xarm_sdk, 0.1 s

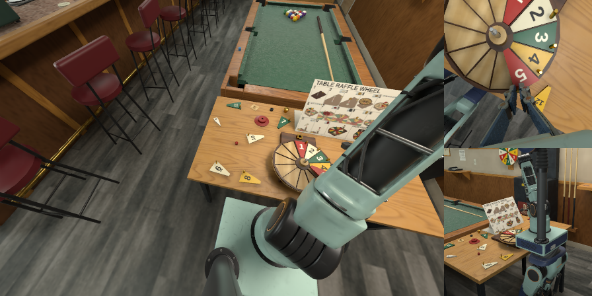R 316 -277 105, -2 1 -100, 73 -69 -2, 9. Base. Camera -14 151 750, 50 12 -86, 24 -97 0
arm.set_servo_cartesian([316.4, -277.2, 105.5, -178.7, 0.2, 46.6])
arm.set_gripper_position(53)
base.move(0.0, 0.0, 0.0)

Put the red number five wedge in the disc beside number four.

arm.set_servo_cartesian([317.4, -276.9, 101.0, -178.5, 0.1, 46.4])
arm.set_gripper_position(0)
base.move(0.1, 0.0, 0.0)
